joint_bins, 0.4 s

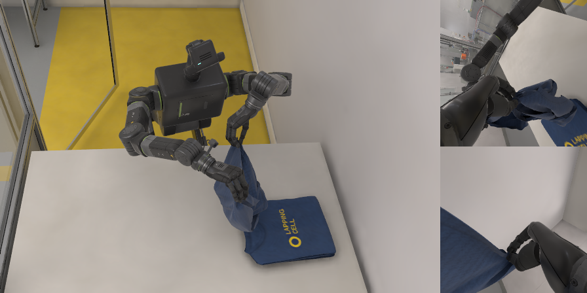R joints 119 19 -71 51 92 -38 -15, 758 -52 1230, 65 33 -69, 47 54 70, 0, tips 15 33 124, 21 47 124, 8 49 126, -13 47 122, -27 49 110. L joints 138 12 -78 49 120 -94 -59, 544 23 1231, 43 9 -90, 18 97 18, 1, tips 15 -51 122, 21 -69 125, 5 -65 126, -13 -62 121, -28 -64 109. Torso joints 171. Base. Camera 1510 -496 2465, -59 27 -76, 33 94 8

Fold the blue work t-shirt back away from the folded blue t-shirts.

128 124 128 124 128 128 126 0 128 128 128 128 128 128 128 128 128 128 128 128 128 128 128 127 130 128 127 128 128 126 1 128 129 129 128 128 128 128 128 128 128 128 128 128 128 128 128 98 78 102
